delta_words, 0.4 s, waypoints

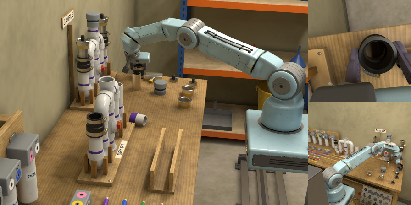R -72 853 2213, 3 87 49, 100 0 -8, 49. Base. Camera 903, 1 42 91, 100 -3 0

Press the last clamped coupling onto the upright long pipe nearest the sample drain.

R down 1 tipright 1 close 14 B500499500
